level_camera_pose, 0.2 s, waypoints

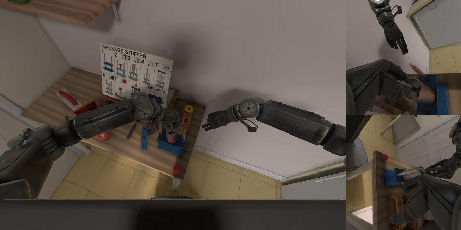R 181 597 327, -2 93 37, -95 10 -31, 60, tips 13 3 104, 20 75 106, 5 76 105, -9 34 55, -18 33 50. L -6 569 306, 0 100 0, -94 0 -34, 8, tips 13 -28 105, 21 -49 105, 5 -49 105, -9 -36 47, -19 -35 43. Base. Head 0 57. Camera 790, 0 84 54, 100 0 0
R545649332498593537405510469060t500500500i500500500m500500500r500500500l500500500 L499642327500600500406500466008t500500500i500500500m500500500r500500500l500500500 B500500500 E500500

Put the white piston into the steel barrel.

Ri500499500m500501500r500500499 L498637327501600500406500466025t500510500i500489500m500488500r500501501l500500502
